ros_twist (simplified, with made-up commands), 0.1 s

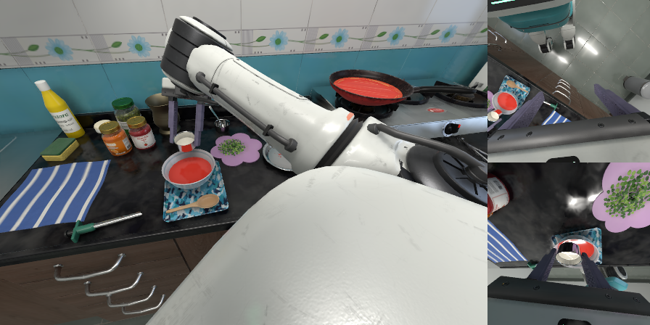R 529 -354 109, -19 47 -86, -90 -43 -3, 63. L 372 89 321, 0 0 -100, 0 100 0, 128. Camera 118 -68 455, 42 -60 -68, -82 -57 0

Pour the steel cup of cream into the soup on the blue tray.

right_twist: {linear: {x: -0.050, y: 0.048, z: -0.006}, angular: {x: -0.16, y: -0.24, z: 0.58}}
right_gripper: {position: 0.048}
left_twist: {linear: {x: 0.000, y: 0.000, z: 0.000}, angular: {x: 0.00, y: 0.00, z: 0.00}}
left_gripper: {position: 0.128}
